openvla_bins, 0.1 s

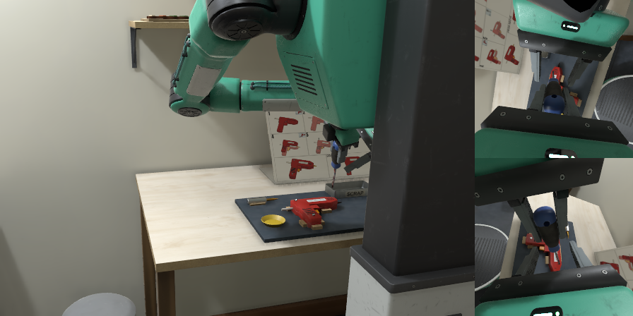R 295 2 1293, -80 55 24, -30 -71 63, 64. L 274 -13 1265, 7 65 76, 29 71 -64, 33. Base. Camera 562, 1 -96 -29

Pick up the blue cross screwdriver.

135 127 126 124 131 131 186 128 128 128 128 128 128 1 128 128 128
